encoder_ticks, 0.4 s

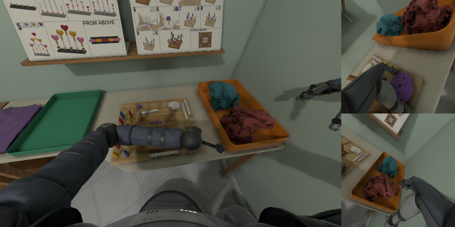R joints -26 76 70 125 88 -98 22, 361 -440 318, 0 0 -100, 100 0 0, 96, tips 15 -12 123, 21 106 124, 4 106 125, -13 107 122, -28 104 102. L joints 58 6 -89 108 23 -89 76, 407 -122 23, 0 0 -100, -93 36 0, 96, tips 15 11 123, 23 -101 126, 6 -105 125, -10 -40 66, -21 -39 60. Torso joints 642. Base. Head 0 49. Camera 128 0 570, 66 0 -75, 0 -100 0
1750,2911,2839,3469,3050,931,2295,96,15,-12,123,21,106,124,4,106,125,-13,107,122,-28,104,102,2710,2111,1039,3275,2309,1032,2917,96,15,11,123,23,-101,126,6,-105,125,-10,-40,66,-21,-39,60,642,0,0,2048,2048,2604

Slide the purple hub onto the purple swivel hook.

1750,2911,2839,3469,3050,931,2296,96,15,-12,123,21,106,124,4,106,125,-13,107,122,-28,104,102,2710,2112,1039,3275,2309,1032,2917,82,15,0,125,24,-100,125,6,-99,125,-10,-40,66,-21,-39,60,642,0,0,2048,2048,2604
